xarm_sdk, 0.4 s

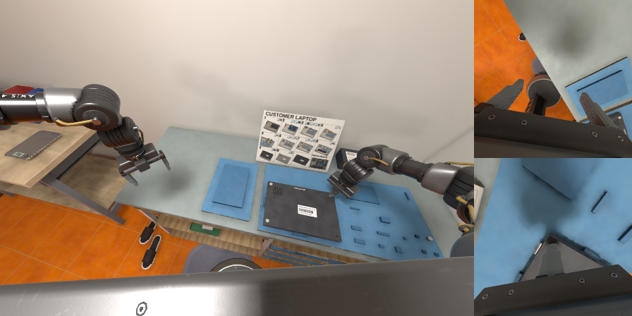R 442 -488 883, 0 0 -100, -87 -49 0, 0. L 453 298 1099, 0 -1 -100, 54 -84 1, 110. Base. Camera 113 -2 1595, 63 -3 -78, -5 -100 0
right.set_servo_cartesian([441.7, -488.2, 883.3, -179.8, -0.3, -60.5])
right.set_gripper_position(0)
left.set_servo_cartesian([452.7, 297.9, 1099.4, 179.6, 0.0, 32.4])
left.set_gripper_position(850)
base.move(0.0, 0.0, 0.0)

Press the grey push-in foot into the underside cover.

right.set_servo_cartesian([441.2, -487.9, 869.3, -180.1, 0.0, -60.4])
left.set_servo_cartesian([454.4, 296.6, 1099.0, 179.8, 0.1, 32.4])
